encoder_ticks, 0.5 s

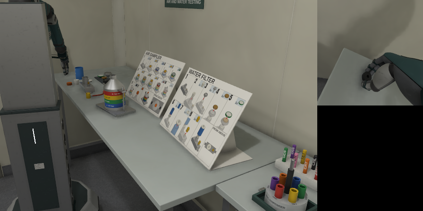R joints 10 92 52 0 0, 744 -106 868, -1 0 -100, 99 -17 -1, 26, tips 15 25 125, 24 66 126, 6 65 126. Torso joints 902. Base. Camera -1514 -300 1412, 91 -22 -36, -24 -97 0
2162,3089,2638,2048,2044,26,15,25,125,24,66,126,6,65,126,902,0,0,2048

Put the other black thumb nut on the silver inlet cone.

2162,3089,2638,2048,2044,8,17,41,120,23,58,123,6,58,123,902,0,0,2048
